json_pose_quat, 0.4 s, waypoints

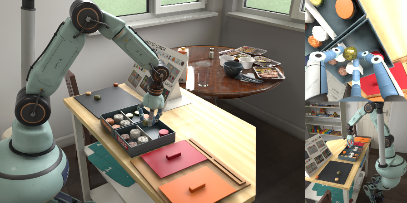R 408 83 77, -12 10 -99, 70 -70 -16, 26, tips 0 -42 147, 9 6 147, -10 6 147. Base. Camera 196 -1033 752, 18 88 -45, 98 -20 0
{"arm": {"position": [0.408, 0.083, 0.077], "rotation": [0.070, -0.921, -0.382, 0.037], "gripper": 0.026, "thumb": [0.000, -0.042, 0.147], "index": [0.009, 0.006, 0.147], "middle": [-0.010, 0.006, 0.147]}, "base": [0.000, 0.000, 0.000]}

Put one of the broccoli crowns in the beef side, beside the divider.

{"arm": {"position": [0.408, 0.084, 0.064], "rotation": [0.071, -0.922, -0.379, 0.029], "gripper": 0.011, "thumb": [0.000, -0.032, 0.145], "index": [0.004, 0.001, 0.145], "middle": [-0.005, -0.001, 0.144]}}
